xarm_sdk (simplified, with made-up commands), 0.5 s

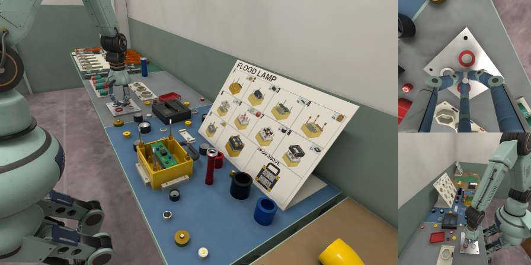R 321 236 30, 0 0 -100, -37 93 0, 12, tips 0 -12 147, 13 8 147, -12 7 146. Base. Camera 123 -700 459, 46 71 -53, 85 -52 5
arm.set_servo_cartesian([320.5, 236.4, 30.3, 180.0, 0.0, -158.6])
arm.set_gripper_position(71)
arm.move_thumb(0.0, -12.5, 146.9)
arm.move_index(13.4, 7.7, 146.8)
arm.move_middle(-12.2, 6.7, 146.4)
base.move(0.0, 0.0, 0.0)

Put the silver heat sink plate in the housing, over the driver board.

arm.set_servo_cartesian([320.2, 235.9, 35.8, 180.0, 0.0, -158.6])
arm.set_gripper_position(0)
arm.move_thumb(0.0, 2.7, 138.3)
arm.move_index(-5.9, -3.4, 135.0)
arm.move_middle(5.8, -3.6, 135.1)
